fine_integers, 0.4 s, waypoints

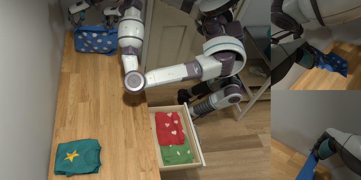R 941 -58 1159, 19 4 -98, 95 23 19, 0, tips 20 46 153, 30 62 154, 8 63 155. L 732 -82 1161, 20 -4 -98, -96 20 -20, 0, tips 20 -47 154, 29 -64 155, 4 -59 153. Base. Camera 499 1084 2019, 2 -61 -79, -99 -10 5
94066,-5766,115902,18670,23645,2256,0,2015,4614,15349,3046,6215,15405,798,6293,15478,73248,-8242,116074,-18938,23365,-2395,0,2024,-4716,15377,2899,-6430,15537,415,-5897,15321,0,0,0

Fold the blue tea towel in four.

92879,-3871,120902,18617,23613,2297,0,2550,8217,13755,2814,4168,14340,721,5002,14784,71966,-5352,121074,-18611,23325,-2813,4,2599,-8391,13708,2862,-3822,14342,671,-4956,14774,-1,-10,-4
